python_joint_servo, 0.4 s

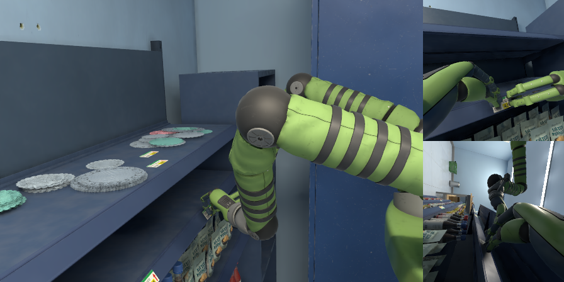R joints 7 58 -17 97 -95 -90 -41, 667 -136 944, 68 69 -24, -57 71 42, 0, tips 15 34 146, 24 46 144, 6 47 144. L joints 5 61 19 117 -24 -67 -9, 660 -82 952, 51 -63 -59, -69 11 -71, 0, tips 15 -38 145, 25 -47 145, 5 -45 144. Torso joints 526. Camera 333 903 1382, 31 -93 -20, -95 -30 -4
right.servo_j([0.130, 1.019, -0.299, 1.696, -1.651, -1.573, -0.721])
right.gripper.move(0.000)
right.move_thumb(0.015, 0.034, 0.146)
right.move_index(0.024, 0.046, 0.144)
right.move_middle(0.006, 0.047, 0.144)
left.servo_j([0.081, 1.073, 0.323, 2.041, -0.421, -1.167, -0.151])
left.gripper.move(0.000)
left.move_thumb(0.015, -0.038, 0.145)
left.move_index(0.025, -0.047, 0.145)
left.move_middle(0.005, -0.045, 0.144)
torso.move(0.526)

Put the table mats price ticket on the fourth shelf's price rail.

right.servo_j([0.129, 1.016, -0.299, 1.695, -1.651, -1.573, -0.716])
right.move_thumb(0.016, 0.047, 0.144)
right.move_index(0.022, 0.039, 0.140)
right.move_middle(0.006, 0.042, 0.141)
left.servo_j([0.066, 1.110, 0.323, 1.983, -0.418, -1.148, -0.148])
left.move_thumb(0.013, -0.033, 0.144)
left.move_index(0.024, -0.045, 0.144)
